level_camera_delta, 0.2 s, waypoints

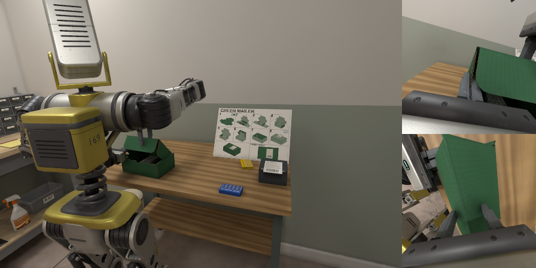R -296 351 1029, -2 100 -3, 43 4 90, 57. L -407 397 1084, 41 -8 91, 91 -1 -41, 2. Base. Camera 519, -1 30 95, 100 5 0

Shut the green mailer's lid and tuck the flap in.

R498495493503500498497 L500500500499500501498
